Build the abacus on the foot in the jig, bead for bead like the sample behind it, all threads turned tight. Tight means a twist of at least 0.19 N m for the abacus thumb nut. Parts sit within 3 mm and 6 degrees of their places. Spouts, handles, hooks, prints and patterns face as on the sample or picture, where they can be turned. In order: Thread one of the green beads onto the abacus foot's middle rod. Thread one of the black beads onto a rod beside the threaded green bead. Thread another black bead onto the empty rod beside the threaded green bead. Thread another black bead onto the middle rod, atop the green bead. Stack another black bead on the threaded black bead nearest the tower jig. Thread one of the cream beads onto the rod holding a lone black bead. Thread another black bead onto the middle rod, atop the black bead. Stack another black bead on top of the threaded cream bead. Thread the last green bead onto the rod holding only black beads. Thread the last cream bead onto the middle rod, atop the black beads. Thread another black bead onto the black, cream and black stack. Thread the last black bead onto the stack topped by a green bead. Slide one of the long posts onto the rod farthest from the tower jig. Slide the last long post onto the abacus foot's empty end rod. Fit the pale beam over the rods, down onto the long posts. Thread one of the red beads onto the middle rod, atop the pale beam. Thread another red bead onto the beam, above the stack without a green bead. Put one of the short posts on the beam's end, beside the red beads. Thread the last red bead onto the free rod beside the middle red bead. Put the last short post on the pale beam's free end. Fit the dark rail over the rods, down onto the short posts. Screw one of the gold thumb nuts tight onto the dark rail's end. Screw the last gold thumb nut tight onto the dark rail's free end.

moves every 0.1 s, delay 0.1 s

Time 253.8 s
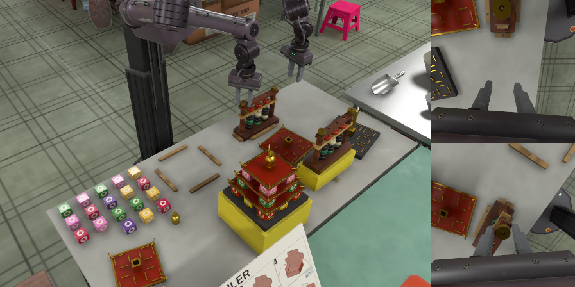C543 R525709532500600500402500520032e468605499 L579709576500600500445500583038e556605640

R499499501500447500500
R499499501500447500500e502498502
R499500501500447500500
R499500501500447500500e502502500
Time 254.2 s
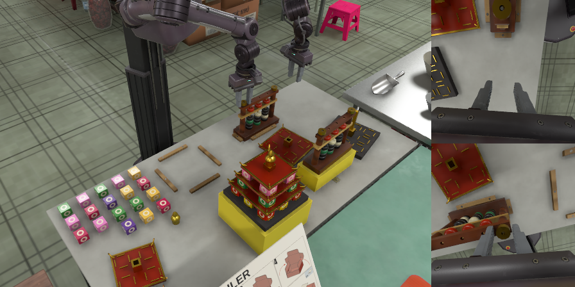C543 R525709533500600500418500443032e469603501 L579709576500600500445500583038e556605640

R499499500500447500500
R499499500500447500500e501502500
R499499501500447500500
R499499501500447500500e501503499
